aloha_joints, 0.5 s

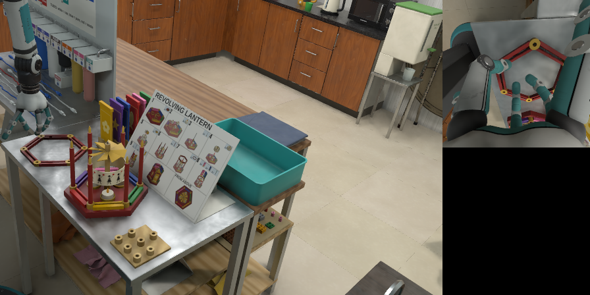R joints -28 55 115 -1 10 89, 429 199 876, 0 -1 -100, 49 -87 0, 38, tips 0 -27 146, 113 -37 129, 16 21 146, -16 22 146, -113 -37 129. Torso joints 883. Base. Camera -258 -1159 1715, 70 51 -50, 65 -75 14
[-0.494, 0.964, 2.007, -0.012, 0.176, 1.561, 0.24, 0.000, -0.027, 0.146, 0.113, -0.037, 0.129, 0.016, 0.021, 0.146, -0.016, 0.022, 0.146, -0.113, -0.037, 0.129, 0.883, 0.000, 0.000, 0.000]

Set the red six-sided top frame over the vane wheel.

[-0.517, 0.991, 1.984, 0.037, 0.168, 1.588, 0.24, 0.000, -0.027, 0.147, 0.113, -0.037, 0.129, 0.016, 0.022, 0.147, -0.015, 0.021, 0.147, -0.112, -0.036, 0.129, 0.883, 0.000, 0.000, 0.000]
